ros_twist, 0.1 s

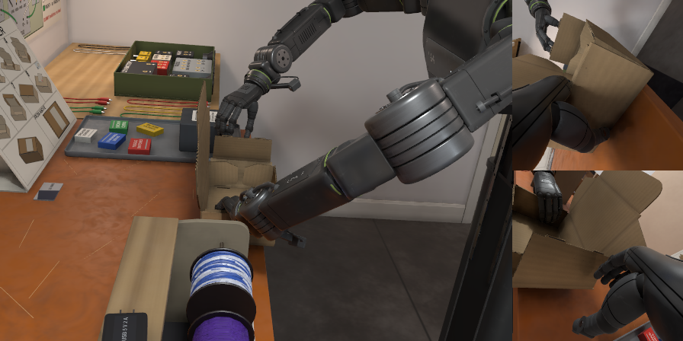R 474 -199 103, 12 23 -97, 64 73 25, 56, tips 13 5 105, 17 73 106, 4 74 105, -10 75 102, -23 76 91. L 489 93 14, 36 -26 -89, 4 96 -27, 5, tips 11 -31 103, 17 -48 104, 3 -49 105, -11 -51 102, -23 -55 92. Base. Camera 535 980 563, -8 -90 -42, -99 5 9

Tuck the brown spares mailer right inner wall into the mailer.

right_twist: {linear: {x: 0.000, y: 0.000, z: 0.000}, angular: {x: 0.00, y: 0.00, z: 0.00}}
right_gripper: {position: 0.057}
right_thumb: {thumb_x: 0.000, thumb_y: 0.000, thumb_z: 0.000}
right_index: {index_x: 0.000, index_y: 0.000, index_z: 0.000}
right_middle: {middle_x: 0.000, middle_y: 0.000, middle_z: 0.000}
right_ring: {ring_x: 0.000, ring_y: 0.000, ring_z: 0.000}
right_little: {little_x: 0.000, little_y: 0.000, little_z: 0.000}
left_twist: {linear: {x: 0.000, y: 0.000, z: 0.000}, angular: {x: 0.00, y: 0.00, z: 0.00}}
left_gripper: {position: 0.000}
left_thumb: {thumb_x: 0.000, thumb_y: 0.000, thumb_z: 0.000}
left_index: {index_x: 0.000, index_y: 0.000, index_z: 0.000}
left_middle: {middle_x: 0.000, middle_y: 0.000, middle_z: 0.000}
left_ring: {ring_x: 0.000, ring_y: 0.000, ring_z: 0.000}
left_little: {little_x: 0.000, little_y: 0.000, little_z: 0.000}
cmd_vel: {linear: {x: 0.000, y: 0.000}, angular: {z: 0.00}}
